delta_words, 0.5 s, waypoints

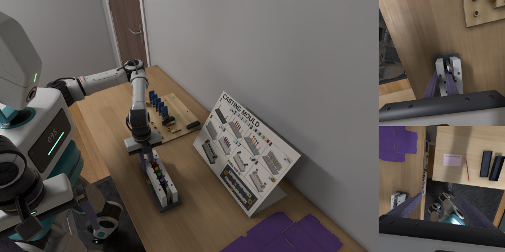R -268 509 206, 0 100 0, -85 0 -52, 128. L -171 771 613, 0 100 0, 89 0 45, 19. Base. Camera 822, 0 67 75, 100 0 0

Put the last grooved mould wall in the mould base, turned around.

R right 0 tipaway 0 L up 2 ccw 1 open 15 B500500500
